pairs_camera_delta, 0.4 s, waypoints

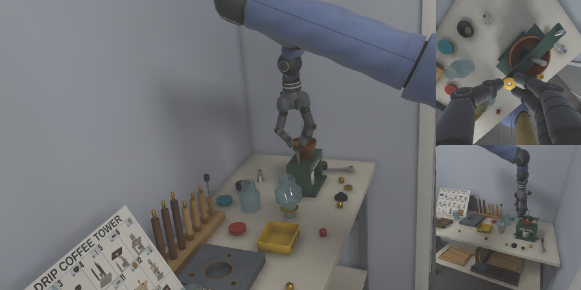R 263 -15 1639, 14 92 37, 96 -22 17, 16, tips 0 -21 177, 15 19 179, -15 17 178. Base. Camera 1620, -13 -92 -37

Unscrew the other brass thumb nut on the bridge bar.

position x=-1 y=-1 z=+0 rotation rx=-2.6 ry=-16.3 rz=-6.2 grip=+2 thumb thumb_x=+0 thumb_y=-2 thumb_z=+0 index index_x=+0 index_y=+2 index_z=+0 middle middle_x=+0 middle_y=+2 middle_z=+0 | base forward=+0 left=+0 turn_left=+0.0
